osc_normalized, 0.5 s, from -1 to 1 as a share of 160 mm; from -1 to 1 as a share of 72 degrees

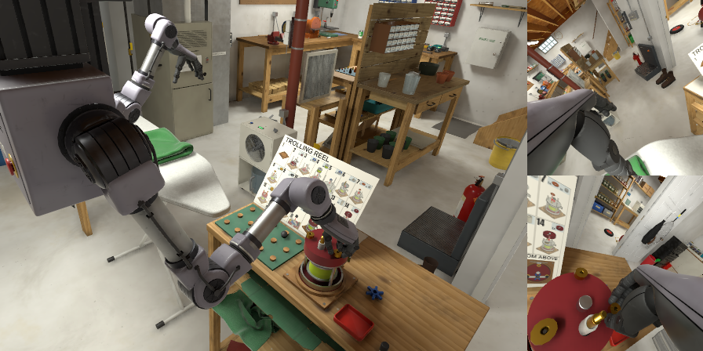R 519 -418 159, 1 1 -100, 74 -68 0, 17, tips 16 33 124, 22 63 125, 5 66 126, -11 40 60, -27 38 55. L 593 425 416, 0 0 -100, -100 0 0, 96, tips 15 12 123, 26 -105 124, 5 -106 125, -16 -106 122, -40 -102 103. Base. Camera -148 -771 805, 61 60 -51, 73 -68 7

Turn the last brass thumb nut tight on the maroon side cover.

[-0.006, 0.005, -0.001, 0.001, 0.003, 0.733, 0.57, -0.001, -0.013, 0.002, 0.001, 0.022, 0.002, 0.000, 0.008, -0.003, 0.000, 0.000, 0.000, 0.000, 0.000, 0.000, 0.000, 0.000, 0.000, 0.000, 0.000, 0.000, -1.00, 0.000, 0.000, 0.000, 0.000, 0.000, 0.000, 0.000, 0.000, 0.000, 0.000, 0.000, 0.000, 0.000, 0.000, 0.000, 0.000, 0.000, 0.000]
